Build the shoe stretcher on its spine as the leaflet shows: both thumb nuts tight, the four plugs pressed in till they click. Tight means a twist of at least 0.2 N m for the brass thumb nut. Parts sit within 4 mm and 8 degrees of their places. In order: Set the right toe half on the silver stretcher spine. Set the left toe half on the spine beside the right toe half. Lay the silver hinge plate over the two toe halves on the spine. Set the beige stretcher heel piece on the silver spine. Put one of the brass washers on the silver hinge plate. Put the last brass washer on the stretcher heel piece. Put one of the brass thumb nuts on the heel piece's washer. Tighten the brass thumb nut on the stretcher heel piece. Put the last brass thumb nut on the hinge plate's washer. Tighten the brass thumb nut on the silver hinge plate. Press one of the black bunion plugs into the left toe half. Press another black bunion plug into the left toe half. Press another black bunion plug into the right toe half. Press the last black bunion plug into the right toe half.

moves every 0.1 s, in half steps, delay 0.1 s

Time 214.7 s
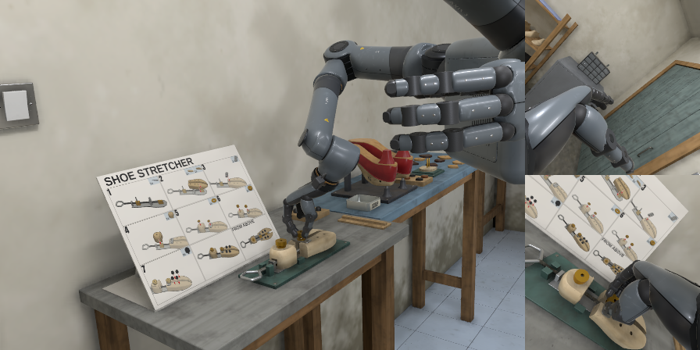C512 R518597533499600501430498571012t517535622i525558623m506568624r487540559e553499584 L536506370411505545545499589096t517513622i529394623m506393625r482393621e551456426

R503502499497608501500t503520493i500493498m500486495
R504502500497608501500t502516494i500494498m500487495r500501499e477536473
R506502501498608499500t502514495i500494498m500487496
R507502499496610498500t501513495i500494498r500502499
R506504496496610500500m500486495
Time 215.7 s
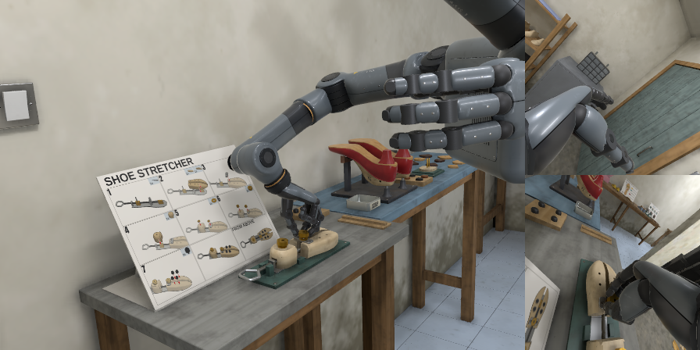C512 R518597535499600503596500527012t517535622i525559623m506569624r486543556e549518580 L536506370411505545545499589096t517513622i529394623m506393625r482393621e551456426

R500506496497566503500t500499500i500501500m500501500
R499506493497512503500t500499500i500501500m500502500
R497504492497458501500t500499500i500502500m500502500
R495504491500420500500t499499500i500503501m500503500
R497502492502398501500t499498499i500504500m500503499e460480461
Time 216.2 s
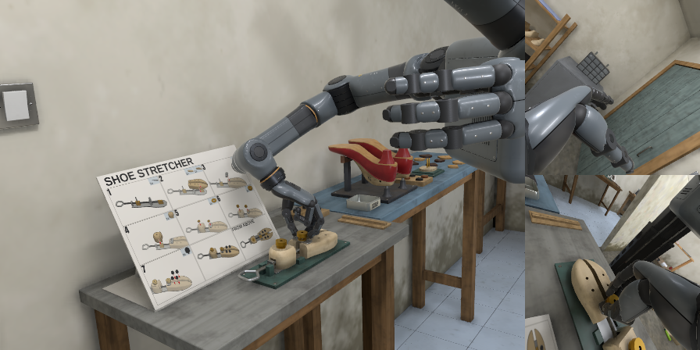C512 R519597535500600501600500494017t518532623i525561624m506570625r486543556e553520583 L536506370411505545545499589096t517513622i529394623m506393625r482393621e551456426

R499500493502390501500t498498499i500503500m500501500
R501500494500388500500m500499500
R502500496501386498500m500497500
R500500500503388499500t499502499m500497500 L501498503
R498500499502388501500t500501500i500498499
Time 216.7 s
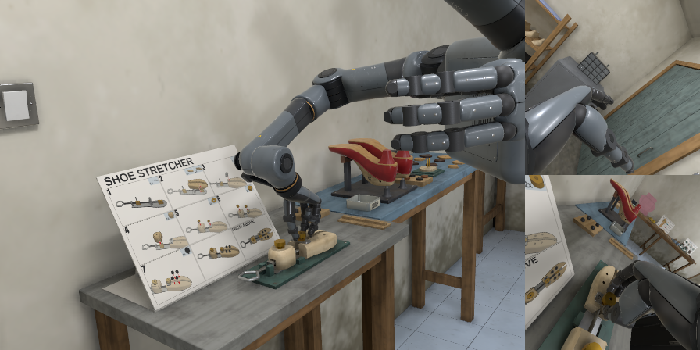C512 R518598533500600501559499581024t517529622i525567624m506571624r486543556e546514576 L536506370411505545545499589096t517513622i529394623m506393625r482393621e552456426

R497500497500388500500t500502500i500497499
R499500497501388498500i500497499
R502498496503388499500i500496499
R503498497502388501500 L503500499
R503500499501388498500t500496501i500502500m500497500r500497511e552452546
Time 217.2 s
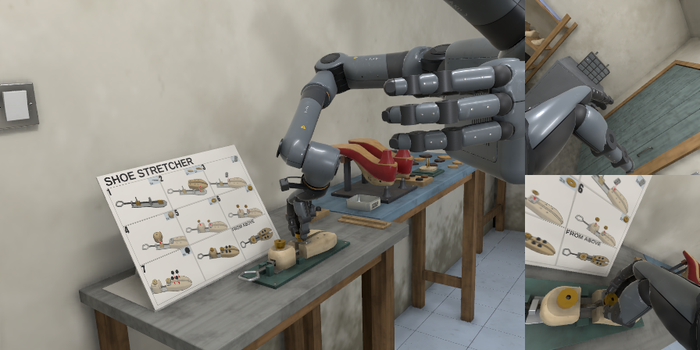C512 R518598533500600502461498592022t517530622i525566624m506569625r486543556e549504580 L536506370411505545545499589096t517513622i529394623m506393625r482393621e551456426

R504500500501388498500i500503501m500495500
R504498500501390498500t500496501
R504498500500406500500t500499501i500502501m500500499
R504498500500432500500t501515496i500494498m500493497r500500499e552474527
R503498499500486500500t503530489i499486496m500487494r500500497
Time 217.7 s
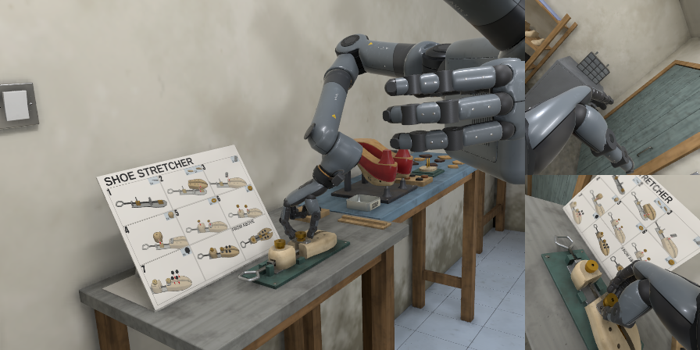C512 R519598533500600502402499519026t517526623i526569625m506567625r487540567e566493593 L536506370411505545545499589096t517513622i529394623m506393625r482393621e551456426

R499498497497540501500t505537483i498481494m500481492
R497500497497578501500t504531486i499485495m500483492r500500497
R497500497499600502500t504531486i499485495m500481492r500500497
R496500498499610502500t505533484i499484494m500480491r500500497e424540443
R498500499499612502500r500500497
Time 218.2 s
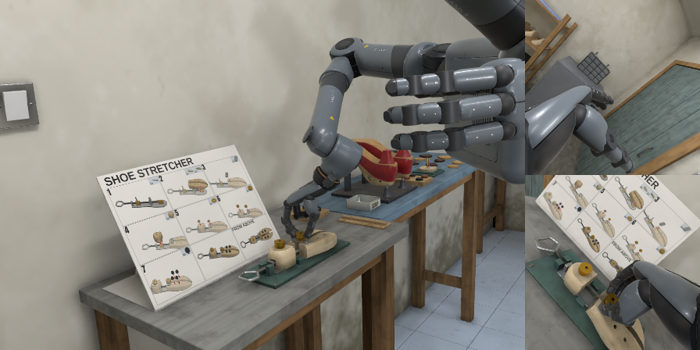C512 R519598533499600501416499555016t517533622i525564624m506566624r487540563e558497588 L536506370411505545545499589096t517513622i529394623m506393625r482393621e551456426

R498500499500612500500i499485495r500500497
R500500500500610500500t504532485m500481491 L500500500
R500500500499610502500t504531486m500481492r500501497
R502500501497608501500t504530487i499486495
R504500502497608501500
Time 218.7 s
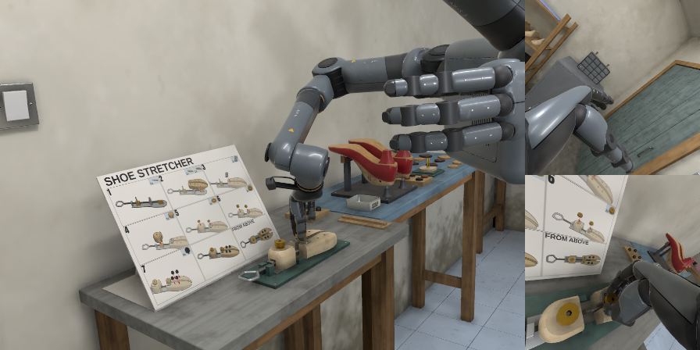C512 R518598533499600502506498600016t517533622i525565624m506566624r487541559e546509577 L536506370411505545545499589096t517513622i529394623m506393625r482393621e551456426

R504500502497608501500t504529487m500482492r500501499
R504500502497608501500
R503500503497610501500t503528488i499487496m500483493r500502499
R503502503497608501500e524514526
R504502502497604501500t502522492i499491497m500487495
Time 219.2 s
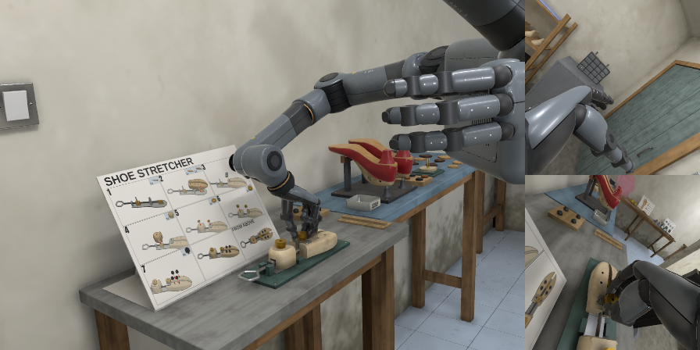C512 R518597534499600502589500545016t517532622i525564623m506566624r486542557e548518578 L536506370411505545545499589096t517513622i529394623m506393625r482393621e551456426

R504502502499590502500t501508498i500497499m500496498r500499500
R504502502499566502500t500499500i500501500m500501500
R503500499497512501500i500502500
R501500498500458500500t500500499i500503500m500502500
R500502496500418500500t500500499i500503500m500503500
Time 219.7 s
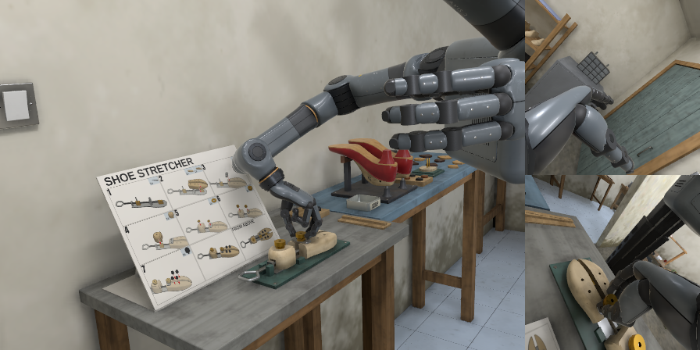C512 R518598534500600502598501483021t517528623i525565624m506566624r486542556e554520584 L536506370411505545545499589096t517513622i529394623m506393625r482393621e551456426

R500500496500396500500
R500500496502388501500i500499500m500501500
R499500497502388501500
R500500500503388499500
R501500498503388499500i500498500
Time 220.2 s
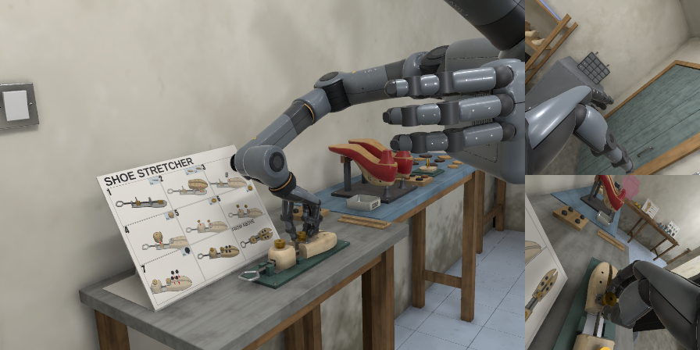C512 R518598533499600501575500566024t517528622i525568624m506569624r486542556e547516577 L536506370411505545545499589096t517513622i529394623m506393625r482393621e551456426

R499498497503386499500i500498500
R499498497502386501500i500497499
R501498498502388501500i500496499
R501498498503388499500e522450525
R501498498503386499500i500496499
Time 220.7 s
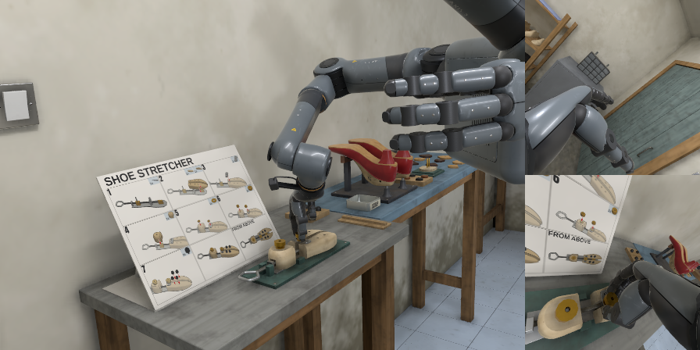C512 R518598533500600501481499598023t517528622i525567624m506569624r486542556e548507579 L536506370411505545545499589096t517513622i529394623m506393625r482393621e551456426

R503498497503386499500t500499502i500502501m500498501r500498511
R504498500500388500500t500501501i500504501m500496500
R504498500500390500500t500502501i500504501m500496500r500499509
R504498500502404501500t500504500m500501500
R504498500502426501500t500505499i500497500m500497499
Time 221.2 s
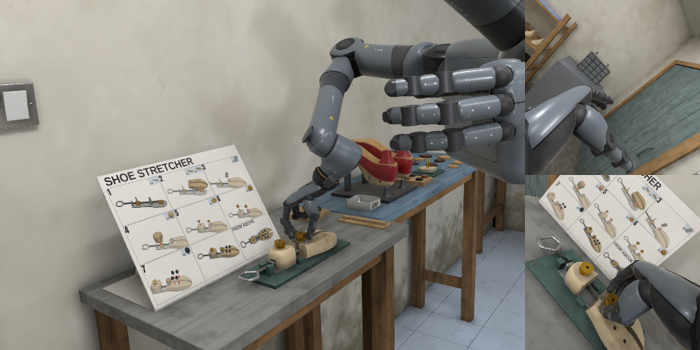C512 R519598533500600501406499535023t517528623i526569624m506567625r487540566e562495591 L536506370411505545545499589096t517513622i529394623m506393625r482393621e551456426

R503498499500458500500t502520493i499489497m500489496r500500497
Rt504532485i499482494m500482492
Rt504532485i499484495m500481492
Rt502525490i499488497m500484494r500500497
R498496499500504500500t502523491i499489497m500485494r500500497
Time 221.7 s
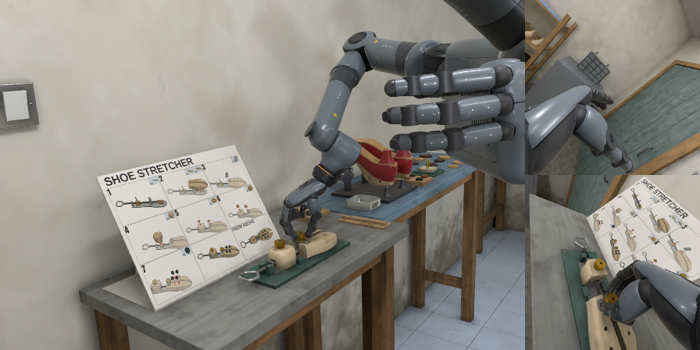C512 R519598533499600502400499500016t518533622i525565623m506566624r487540564e570492595 L536506370411505545545499589096t517513622i529394623m506393625r482393621e551456426

R498498499500526500500i499490497
R499498497499556502500t502522491i499491497m500486494r500500497e452510475
R499498497499582502500
R497500497499600502500t502524491i499490497m500485494r500501497
R496498498499608502500t502526489i499489496m500484493
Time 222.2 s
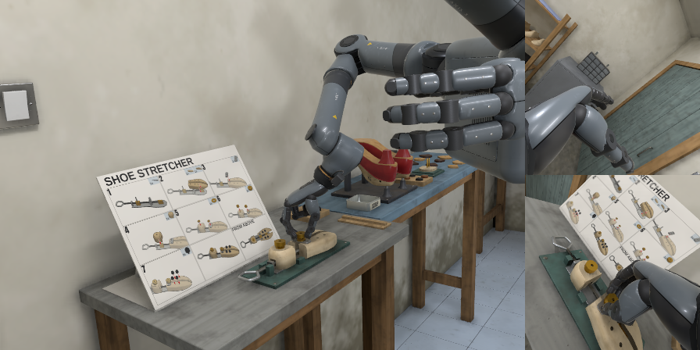C512 R519598533499600501407499538016t517532623i525564624m506566625r487540560e561495590 L536506370411505545545499589096t517513622i529394623m506393625r482393621e551455426

R498498499500612500500t503527489r500501498
R498500499498610499500t503526489i499489497r500501498
R500498500499610502500i499490497
R502498501499610502500r500501499e476538470
R502500501498610499500
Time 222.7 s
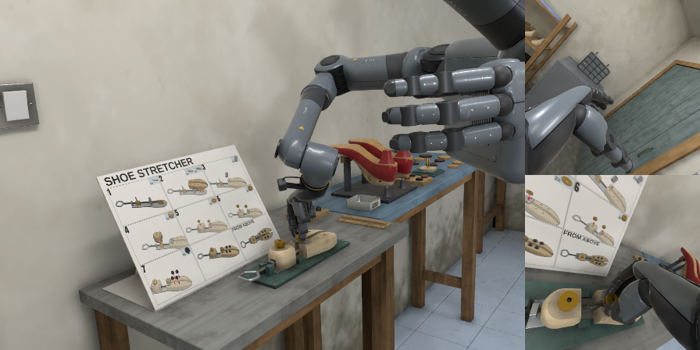C512 R518598533499600501485498599016t517533623i525564624m506566625r487542557e547508579 L536506370411505545545499589096t517513622i529394623m506393625r482393621e551456426

R502500501498610499500t503525490
R504500502497608501500
R504500502497608501500
R504500502497608501500
R504500502499608502500
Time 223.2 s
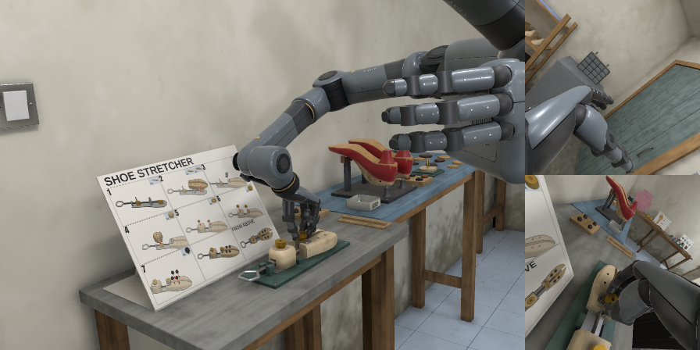C512 R518598534499600502578499563016t518533623i525564624m506566624r486543556e547517577 L536506370411505545545499589096t517513622i529394623m506393625r482393621e551456426

R504500502499606502500t501519493i499492497m500488495
R504500502497590501500t500507498i500497499m500496498
R502500501497564501500t500499500i500501500m500501500
R503500499499510502500t500499500i500502500
R502500496500458500500t500499499i500503500m500502500
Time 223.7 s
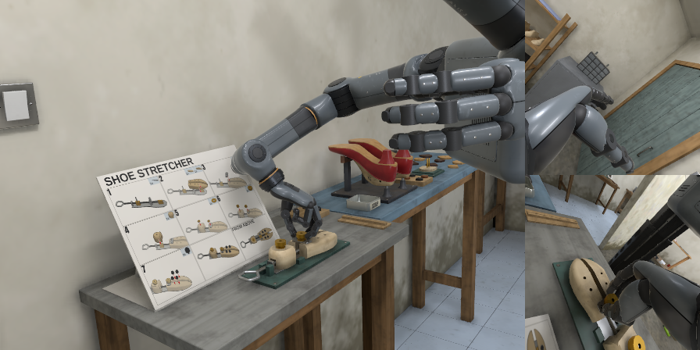C512 R518598535500600502598501481018t517530623i525565624m506566624r486543556e555521585 L536506370411505545545499589096t517513622i529394623m506393625r482393621e551456426

R501500494500418500500t500500499i500503500m500503500
R500500496500396500500t500500499e463482465
R500498496503388499500i500500501
R499498497504388500500i500499500
R500498500503388499500
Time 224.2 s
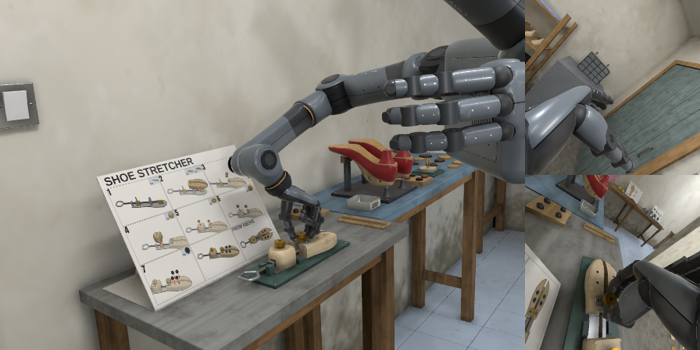C512 R518598533500600501587500550024t518528622i525569624m506570624r486543556e548518578 L536506370411505545545499589096t517513622i529394623m506393625r482393621e551455426

R500498500503388499500
R498498499502388501500i500498500
R499500497503388499500
R501498498504386500500
R501498498502388501500i500498499
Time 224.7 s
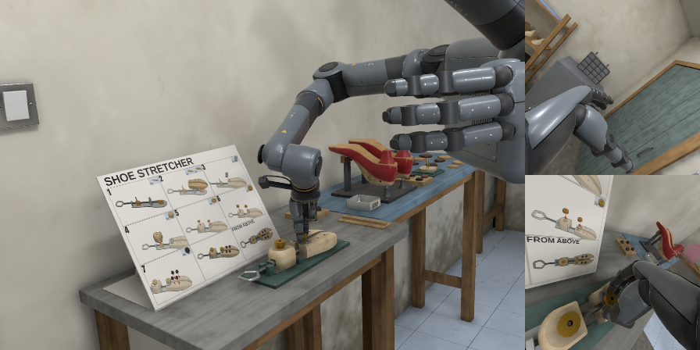C512 R518598533500600501501499600024t518528622i525568624m506570624r486543556e547510578 L536506370411505545545499589096t517513622i529394623m506393625r482393621e551456426

R501498498503388499500e536450537
R503498499503388499500t499499501i500499500r500498510
R503498499502388501500t499501501i500502501
R504498502502390501500i500503501
R503496503502406501500t499503500r500500503
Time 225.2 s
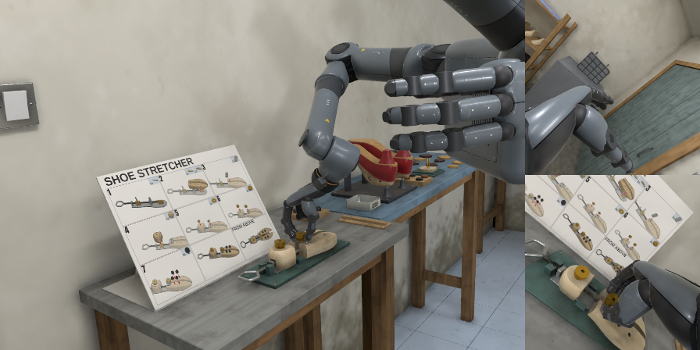C512 R518598533500600501414499552025t517528623i525567624m506570625r487540563e558498589 L536506370411505545545499589096t517513622i529394623m506393625r482393621e551456426

R503496503500432500500t500503500i500501500e552470525
R500498500500486500500t500502500i500497500m500498500
R496500498500542500500t501513496i499491498m500492498r500500498
R496502498499580502500t503527490i499484496m500486495r500500497
R496500498499600502500t505536482i499481493m500482492
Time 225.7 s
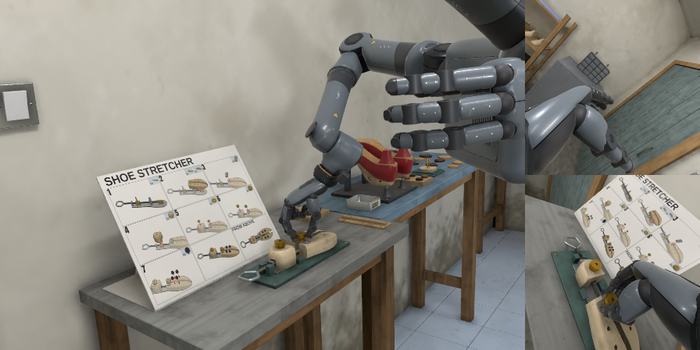C512 R519598533500600501402500521020t517531623i525566624m506568624r487540566e566494593 L536506370411505545545499589096t517513622i529394623m506393625r482393621e551456426

R496500498499610502500t505534483i499484494r500500497
R497500501499610502500t505535483i499482494m500481492r500500497
R499500502500610500500
R499500502500610500500t505533484i499483494r500500497e464544458
R502500501500608500500t505531485i499484494m500482493
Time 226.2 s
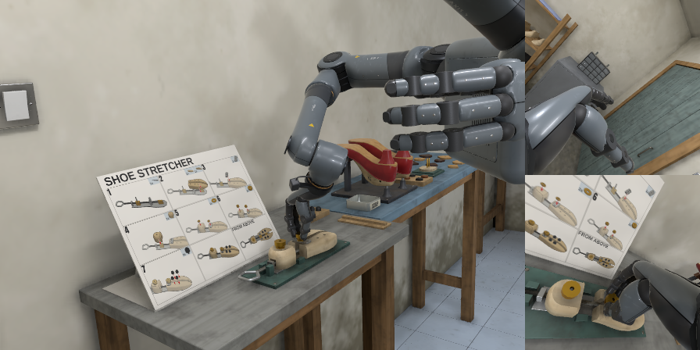C512 R518598533499600501465499594015t517534622i525564624m506567624r487540561e549506581 L536506370411505545545499589096t517513622i529394623m506393625r482393621e551456426

R502500501500608500500t504528488i499486495m500484494r500501497
R504500502497610501500t504526489i499487495m500485494
R504500502497610501500t503524490i499488496r500501498
R504502502497608501500t503523491m500486495r500501499
R504502502497608501500m500487495r500501499
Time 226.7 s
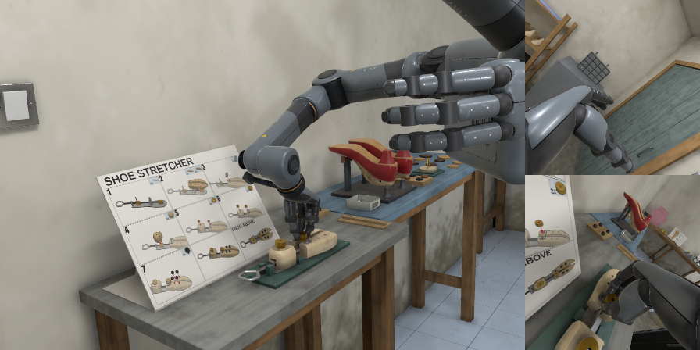C512 R518598534499600502563499578016t518533623i525564624m506567624r487541558e546516576 L536506370411505545545499589096t517513622i529394623m506393625r482393621e551456426

R504502502497610501500r500501499
R504502502497606501500t501518493i499491497m500490496
R504502502498590504500t500506498i500497499m500497499e533504534
R503502499499564502500t500499500i500501500m500501500r500499501
R502502496497512501500i500502500m500502500
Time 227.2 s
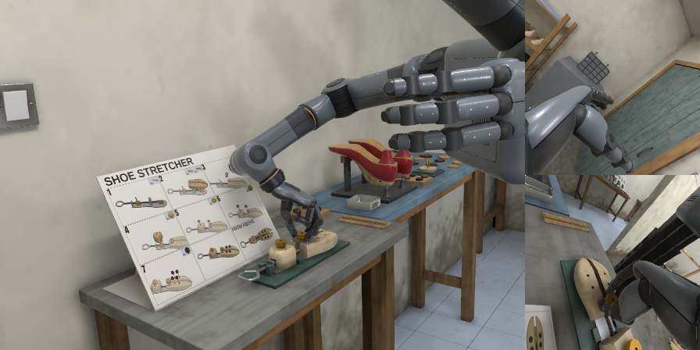C512 R518598535500600502600501491017t518532623i525564624m506567624r486543556e554521583 L536506370411505545545499589096t517513622i529394623m506393625r482393621e551456426

R502500496499458502500t500499500i500503500m500502500
R500500496500418500500t500500499i500503500m500503500
R500500496501396498500t499499499i500503500m500503500
R500500496503388499500t499500499i500501500m500501500
R499500497502388501500i500499500m500499500
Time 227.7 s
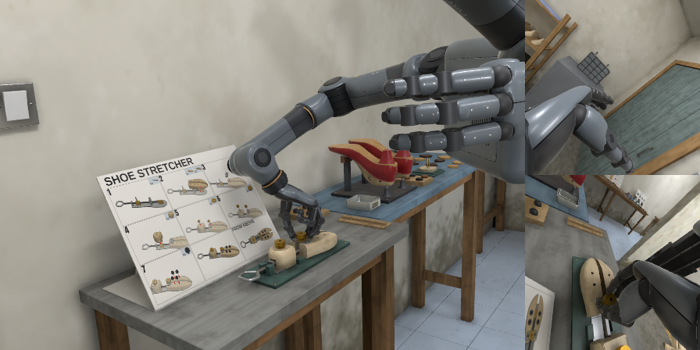C512 R518598534500600501595500531025t518528623i525568624m506570624r487542557e550520579 L536506370411505545545499589096t517513622i529394623m506393625r482393621e551456426

R498500499502388501500m500498500
R498500499502388501500
R499500497503388499500
R499498497503388499500i500498500
R501498498502386501500
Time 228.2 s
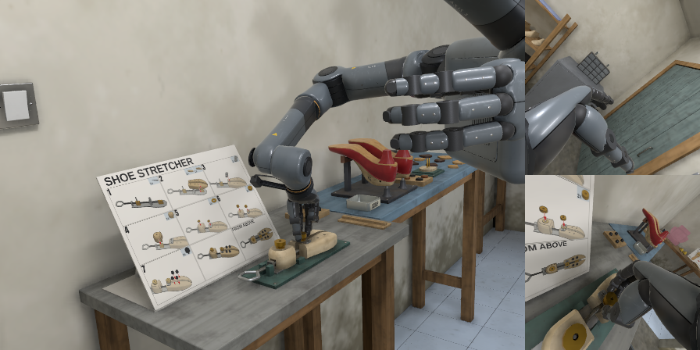C512 R518598533500600501522499598024t518528622i526569624m506569624r487542557e546513577 L536506370411505545545499589096t517513622i529394623m506393625r482393621e551456426

R503498499502388501500i500498500e526452531
R503498499503390499500
R503498499501390498500t499499501i500500501m500501500r500499509
R503500499501390498500t499501501i500502500
R504498502500392500500r500499508
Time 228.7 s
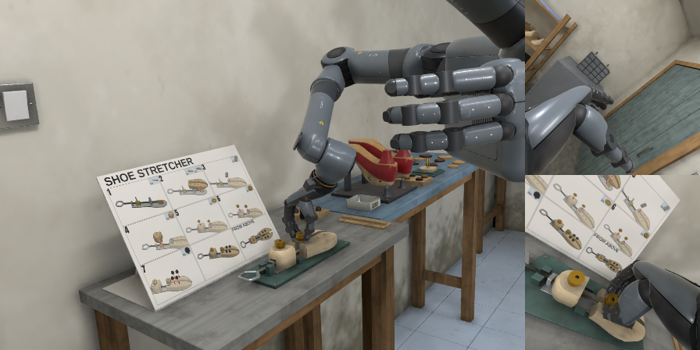C512 R518598533500600502427499568024t518528623i525567625m506569624r487541559e555500586 L536506370411505545545499589096t517513622i529394623m506393625r482393621e551455425

R504498502500408500500t500503500
R504498502500428500500t500504500
R500498500499460502500t501507498i500496499m500496499r500500499
R498498499499486502500t500500501i500499500m500499500r500501500
R497500501500498500500t500498500i500496500m500496500r500500501
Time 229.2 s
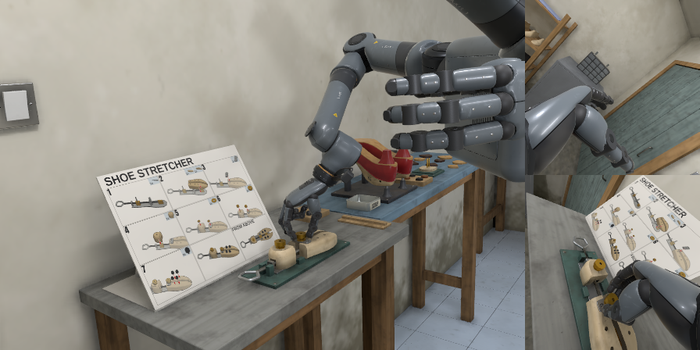C512 R519598533499600502400499501021t517531623i525568624m506569624r487540567e570493596 L536506370411505545545499589096t517513622i529394623m506393625r482393621e551455425

Rm500501501r500500501
R499500502500506500500i500497501
R500500500500528500500i500496500e477504488
R501500498498556499500t500511497i500496499m500494498r500500498
R499500497497582501500t501519494i499492497m500489496r500500497
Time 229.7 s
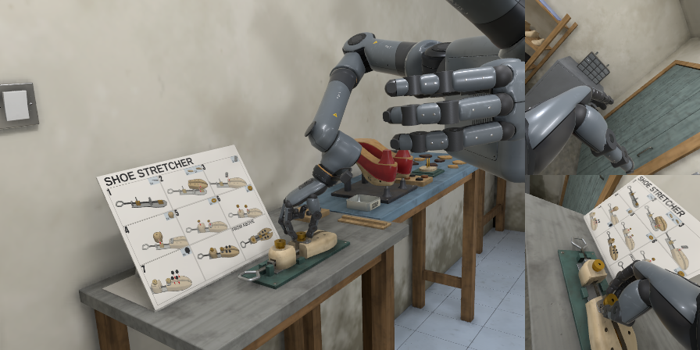C512 R519598533499600502400499509022t517529623i525565625m506569625r487540567e569493595 L536506370411505545545499589096t517513622i529394623m506393625r482393621e551455426

R496502498499600502500t503527489i499488495m500485494
R496500498500608500500t504529488i499486495m500485494r500500497e424544443
R498500499500610500500t505532486i499485494m500483493r500500497
R500500500500610500500t505534484i499483494m500481492r500500497
R500500500500610500500t505533484r500500497
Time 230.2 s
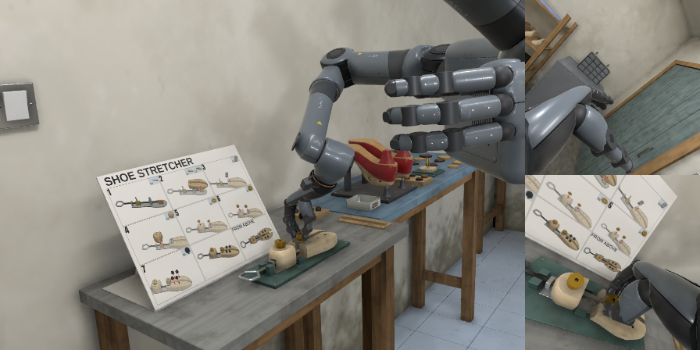C512 R518598533499600501446499584015t517533622i525563624m506567624r487540563e551503583 L536506370411505545545499589096t517513622i529394623m506393625r482393621e551456426

R502500501499608502500t504531485i499484494m500482492r500500497
R504500502497608501500t504528487i499485494m500483493
R504500502497608501500t503526489i499486495m500484494r500501497e491522485
R504502502497610501500t503525489i499487495m500485494e495512491
R502502501497610501500t502524490i499488496m500486495
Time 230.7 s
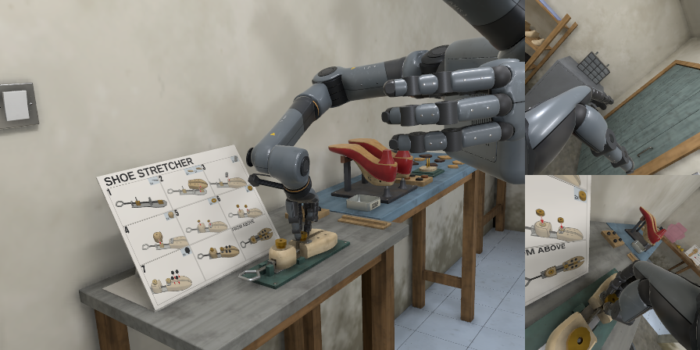C512 R518598534499600502545499589015t518534622i525563624m506567624r487541559e546514576 L536506370411505545545499589096t517513622i529394623m506393625r482393621e551455426

R502502501497608501500t502523491r500501499
R504502500497608501500
R504504500497606503500t501517494i499491497m500489496
R503504499497592503500t500506498i500497499m500496499
R501502498497566501500t500499500i500501500m500501500r500499500
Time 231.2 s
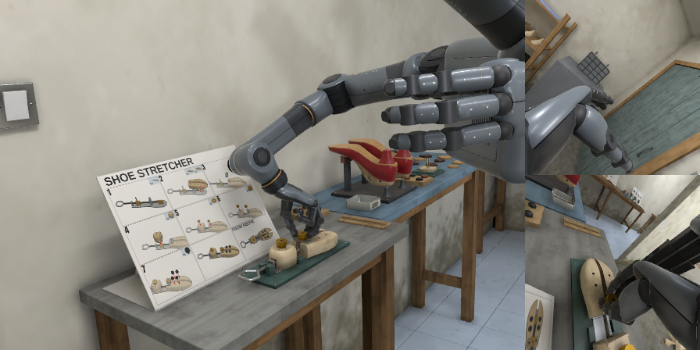C512 R518598535500600502600500507016t518533623i525564624m506567624r487542557e551519581 L536506370411505545545499589096t517513622i529394623m506393625r482393621e551455426

R500502496497512501500i500502500m500502500
R498502495499458502500t500499500i500502500m500503500
R498502495500418500500i500503500m500503500e466486468
R500502496502396501500t499499499i500503500m500503500
R500500496502388501500i500503500m500501500
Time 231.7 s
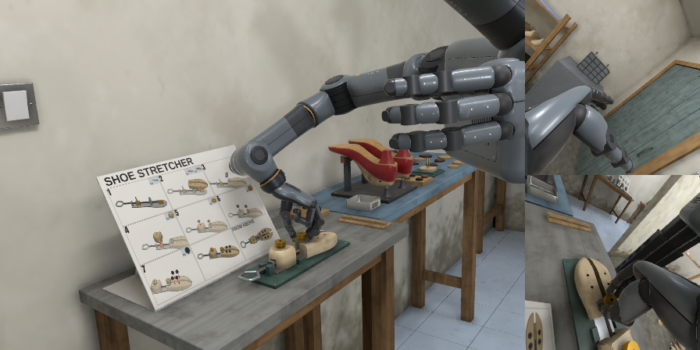C512 R518598534500600501599500511023t518529623i525566624m506570624r487541557e551519581 L536506370411505545545499589096t517513622i529394623m506393625r482393621e551456426

R499500497503388499500i500502500m500498500
R498500499503388499500
R498500499502388501500 L499500502
R498500499500388500500t500497501i500499500r500499504
R501498498503388499500
